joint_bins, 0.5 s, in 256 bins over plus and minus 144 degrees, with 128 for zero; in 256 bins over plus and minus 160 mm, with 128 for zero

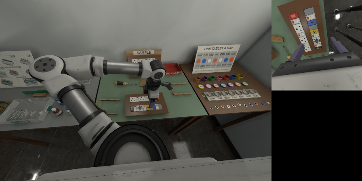R joints -50 106 85 139 75 82 2, 533 -112 177, -1 1 -100, -100 0 1, 90. Torso joints 664. Base. Head -4 53. Camera 244 -6 648, 61 -5 -79, -8 -100 0

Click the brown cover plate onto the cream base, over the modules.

done
